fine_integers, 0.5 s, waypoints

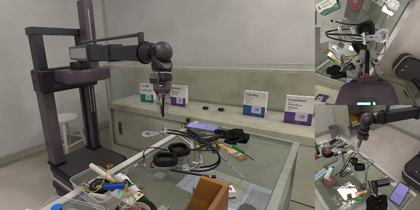R 1020 -306 191, 14 -20 -97, -90 -43 -4, 10. Camera 1438 -846 396, -61 75 -26, 78 63 -3
101954,-30638,19115,25581,-16148,3543,968

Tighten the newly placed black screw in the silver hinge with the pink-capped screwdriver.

101803,-30820,18999,15559,-27307,3833,1
